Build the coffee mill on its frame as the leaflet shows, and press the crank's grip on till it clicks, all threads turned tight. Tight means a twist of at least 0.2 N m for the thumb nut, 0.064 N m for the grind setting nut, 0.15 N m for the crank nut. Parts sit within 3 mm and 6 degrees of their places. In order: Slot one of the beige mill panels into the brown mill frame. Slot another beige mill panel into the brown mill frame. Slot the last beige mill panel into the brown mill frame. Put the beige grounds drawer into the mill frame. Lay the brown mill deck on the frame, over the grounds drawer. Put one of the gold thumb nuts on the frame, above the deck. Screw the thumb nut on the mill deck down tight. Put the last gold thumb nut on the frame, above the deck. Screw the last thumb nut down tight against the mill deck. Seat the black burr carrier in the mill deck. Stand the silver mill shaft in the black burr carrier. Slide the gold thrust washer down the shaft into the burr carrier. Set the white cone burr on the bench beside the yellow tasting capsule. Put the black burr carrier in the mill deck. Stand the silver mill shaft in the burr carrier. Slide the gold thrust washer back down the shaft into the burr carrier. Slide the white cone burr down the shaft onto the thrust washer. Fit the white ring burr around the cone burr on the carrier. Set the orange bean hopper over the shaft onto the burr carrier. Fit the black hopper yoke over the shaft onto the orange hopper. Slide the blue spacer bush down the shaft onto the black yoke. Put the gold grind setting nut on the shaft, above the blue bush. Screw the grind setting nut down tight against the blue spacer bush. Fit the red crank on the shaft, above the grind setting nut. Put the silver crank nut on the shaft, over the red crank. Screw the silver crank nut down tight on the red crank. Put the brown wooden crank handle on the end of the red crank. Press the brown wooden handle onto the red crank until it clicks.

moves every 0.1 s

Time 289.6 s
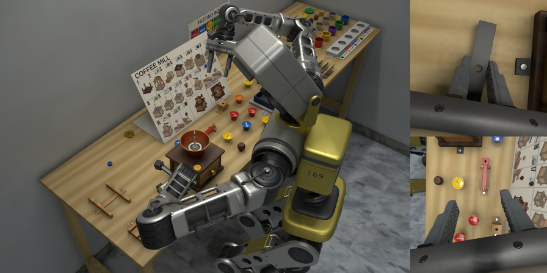C545 R509723556481589459410500543057e587697589 L464785466470589535576500565022e466707382

L500489501500502500500
L499477503500505500500e503483496
L495463509499513500500
L491453516499521500500
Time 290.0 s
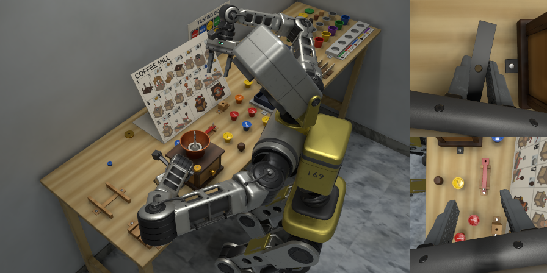C545 R509723556481589459410500543057e587697589 L462773468475589538584501554022e467701381

L490448524500527499500
L492447528500532499500
L500448530500536500500
L509449528500537500500
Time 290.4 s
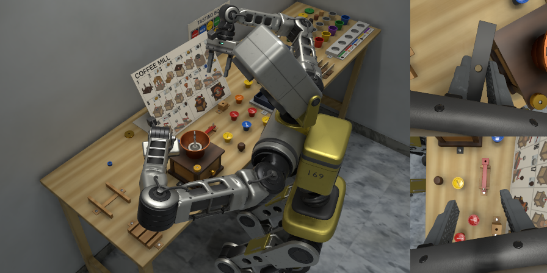C545 R509723556481589459410500543057e587697589 L461750480496589545600500508022e468690384

L520451525500537500500
L530454521500537500500
L540461515500534500500e497486519
L545470509500530500500
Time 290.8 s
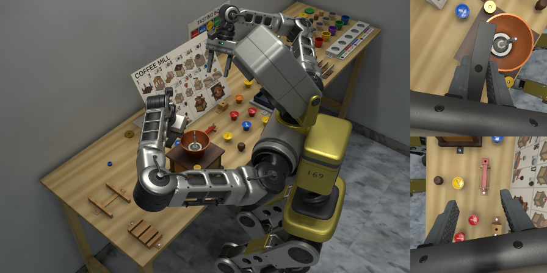C545 R509723556481589459410500543057e587697589 L475731488519590540590501457022e466684393

L542484503500523500500
L535499500500517499500
L523510499500511499500
L513514499500507499500
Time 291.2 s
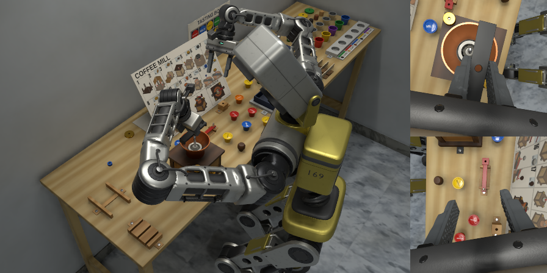C545 R509723556481589459410500543057e587697589 L488732488528589535578500437022e465684397

L506511499500504500500
hold
L500500500500500500500
hold
L499500501
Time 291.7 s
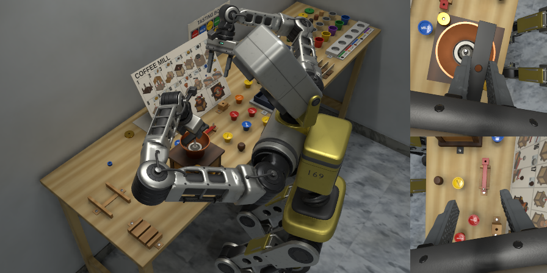C545 R509723556481589459410500543057e587697589 L489733488529589534576500435022e464685398

L499501507
L498501513
L498502516
L498502514
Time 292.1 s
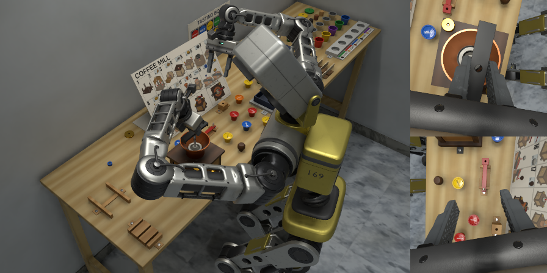C545 R509723556481589459410500543057e587697589 L489734493529589534576500435022e463685402

L499503509
L499503504
L500505501
L500508500
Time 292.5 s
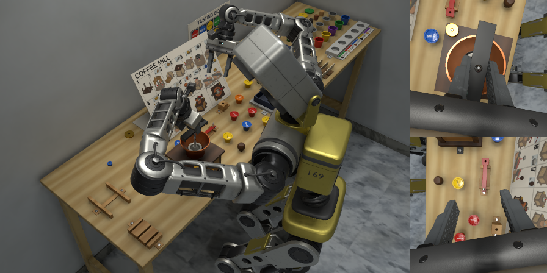C545 R509723556481589459410500543057e587697589 L488736495529589534576500435022e463685405

L500510499e500501500
L500511499
L500513500
L500515500
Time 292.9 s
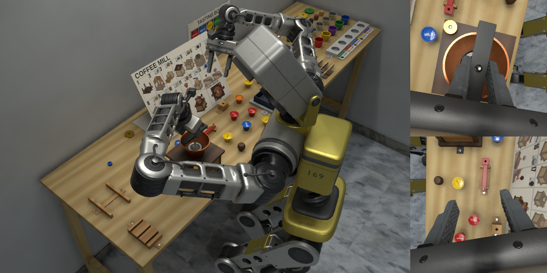C545 R509723556481589459410500543057e587697589 L488741495529589534576500435022e462687405

L500509500
L500503500
hold
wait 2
L501500500499500500500
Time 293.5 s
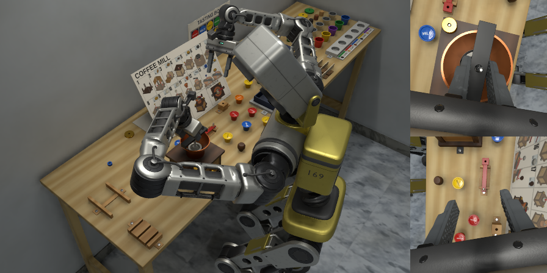C545 R509723556481589459410500543057e587697589 L488743495529589534576500435022e462688405

L501503500
L500506500
L500508500
L500508500
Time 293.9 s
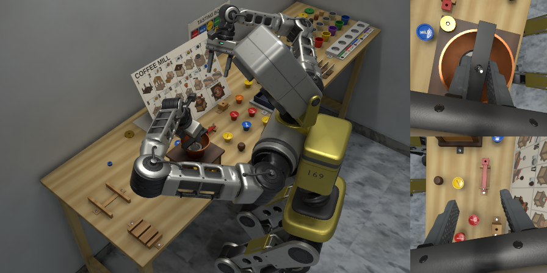C545 R509723556481589459410500543057e587697589 L489746495529590533576499435022e462689406

L500505500
hold
hold
hold
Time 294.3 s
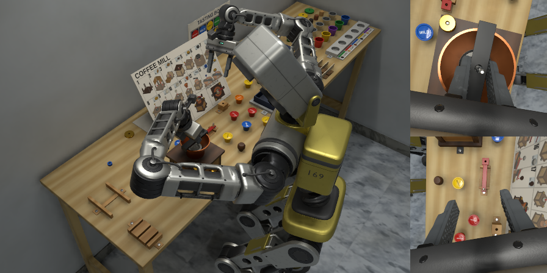C545 R509723556481589459410500543057e587697589 L489747495529589534576500435022e462689406

L500501499500500500510
L500501499500500500509
hold
hold
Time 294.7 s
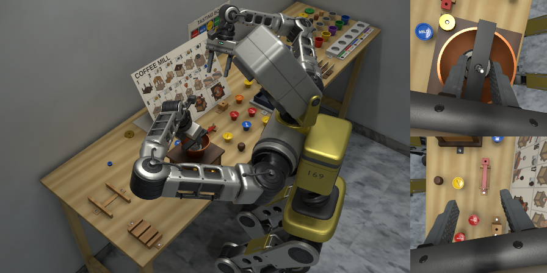C545 R509723556481589459410500543057e587697589 L489747495529589534576500435031e462690405

hold
hold
L500491500
L500481501
L500472501
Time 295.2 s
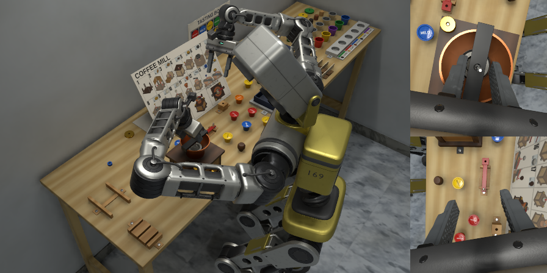C545 R509723556481589459410500543057e587697589 L489743495529589534576500435031e462688405

L500468500
L498470499e505485498
L496476497
L492485494
